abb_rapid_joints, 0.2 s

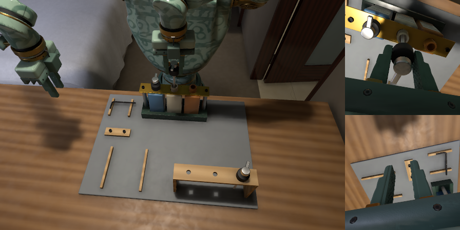R joints 130 52 -111 102 141 -108 -13, 497 -277 236, 1 -1 -100, -100 -9 -1, 25. L joints 143 16 -113 118 146 -77 118, 362 34 227, 0 0 -100, -17 99 0, 31. Torso joints 267. Base. Camera 853 119 695, -57 -11 -82, -17 99 -1
T_ROB_R: MoveAbsJ [129.7,51.5,-110.7,102.5,141.4,-107.6,-13.0], vmax, fine, tool0;
T_ROB_R: g_MoveTo 24.5;
T_ROB_L: MoveAbsJ [142.5,15.6,-113.4,118.5,145.5,-77.0,118.1], vmax, fine, tool0;
T_ROB_L: g_MoveTo 30.5;
Set_torso [267.0];
Set_base [0.0,0.0,0.0];

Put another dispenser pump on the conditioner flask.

T_ROB_L: MoveAbsJ [139.0,14.5,-115.9,120.5,138.4,-72.2,119.8], vmax, fine, tool0;
T_ROB_L: g_MoveTo 0.0;
